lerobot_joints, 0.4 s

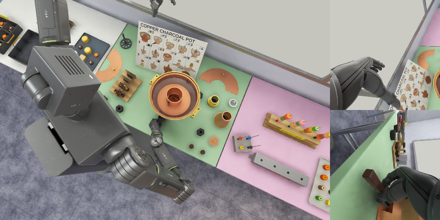R joints 19 43 -95 98 -63 -22 42, 279 -64 27, 67 11 -73, -13 99 3, 11, tips 12 26 105, 19 48 104, 8 51 104, -9 36 47, -19 35 42. L joints 136 48 -119 108 90 -67 58, 532 198 568, 0 0 -100, -100 0 0, 81, tips 13 10 103, 18 -89 104, 3 -90 105, -11 -90 102, -24 -88 86. Torso joints 902. Base. Camera 159 -280 1228, 16 21 -96, 78 -62 0
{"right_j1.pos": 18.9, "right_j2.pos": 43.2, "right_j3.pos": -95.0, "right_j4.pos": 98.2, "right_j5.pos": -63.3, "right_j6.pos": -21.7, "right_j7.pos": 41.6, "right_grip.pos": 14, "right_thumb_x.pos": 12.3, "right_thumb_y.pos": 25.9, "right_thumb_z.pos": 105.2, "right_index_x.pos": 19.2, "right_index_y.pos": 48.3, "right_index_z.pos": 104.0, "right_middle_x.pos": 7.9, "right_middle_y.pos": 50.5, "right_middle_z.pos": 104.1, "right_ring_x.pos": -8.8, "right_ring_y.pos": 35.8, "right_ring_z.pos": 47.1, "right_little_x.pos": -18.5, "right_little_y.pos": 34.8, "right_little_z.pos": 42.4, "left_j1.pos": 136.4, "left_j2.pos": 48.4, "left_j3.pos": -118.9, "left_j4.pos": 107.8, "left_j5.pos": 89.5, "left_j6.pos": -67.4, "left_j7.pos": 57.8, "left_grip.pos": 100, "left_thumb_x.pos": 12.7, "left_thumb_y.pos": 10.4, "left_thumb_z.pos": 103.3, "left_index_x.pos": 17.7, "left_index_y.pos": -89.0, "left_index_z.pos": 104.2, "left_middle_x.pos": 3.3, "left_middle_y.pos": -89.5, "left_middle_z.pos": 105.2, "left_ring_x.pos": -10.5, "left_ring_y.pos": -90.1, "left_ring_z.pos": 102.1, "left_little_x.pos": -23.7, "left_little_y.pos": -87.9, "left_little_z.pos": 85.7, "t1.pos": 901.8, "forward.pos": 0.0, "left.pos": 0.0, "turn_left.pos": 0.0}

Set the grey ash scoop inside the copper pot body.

{"right_j1.pos": 14.2, "right_j2.pos": 41.3, "right_j3.pos": -89.5, "right_j4.pos": 95.0, "right_j5.pos": -72.2, "right_j6.pos": -21.7, "right_j7.pos": 45.8, "right_grip.pos": 0, "right_thumb_x.pos": 16.7, "right_thumb_y.pos": 54.1, "right_thumb_z.pos": 93.7, "right_index_x.pos": 18.2, "right_index_y.pos": 42.7, "right_index_z.pos": 102.1, "right_middle_x.pos": 4.7, "right_middle_y.pos": 36.7, "right_middle_z.pos": 97.4, "right_ring_x.pos": -8.5, "right_ring_y.pos": 35.5, "right_ring_z.pos": 46.9, "right_little_x.pos": -18.3, "right_little_y.pos": 34.8, "right_little_z.pos": 42.3, "left_j1.pos": 136.4, "left_j2.pos": 48.5, "left_j3.pos": -119.0, "left_j4.pos": 107.8, "left_j5.pos": 89.4, "left_j6.pos": -67.3, "left_j7.pos": 57.9, "left_grip.pos": 100, "left_thumb_x.pos": 12.7, "left_thumb_y.pos": 10.4, "left_thumb_z.pos": 103.3, "left_index_x.pos": 17.7, "left_index_y.pos": -89.0, "left_index_z.pos": 104.2, "left_middle_x.pos": 3.3, "left_middle_y.pos": -89.5, "left_middle_z.pos": 105.2, "left_ring_x.pos": -10.5, "left_ring_y.pos": -90.1, "left_ring_z.pos": 102.1, "left_little_x.pos": -23.7, "left_little_y.pos": -87.9, "left_little_z.pos": 85.7, "t1.pos": 902.5, "forward.pos": -0.1, "left.pos": 0.2, "turn_left.pos": 0.0}
